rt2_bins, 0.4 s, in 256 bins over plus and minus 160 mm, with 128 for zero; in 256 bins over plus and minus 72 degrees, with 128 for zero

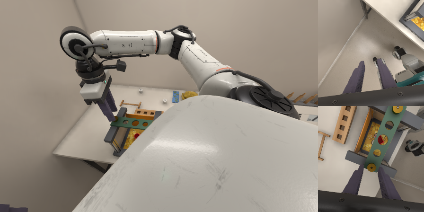R 427 -199 221, 0 0 -100, -63 77 0, 40. L 339 109 268, 0 0 -100, -34 -94 0, 35. Base. Head -57 46. Camera 114 -67 558, 38 -58 -72, -84 -55 0

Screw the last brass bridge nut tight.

0 127 128 125 128 128 130 175 128 128 128 128 128 128 186 128 128 128 128 128
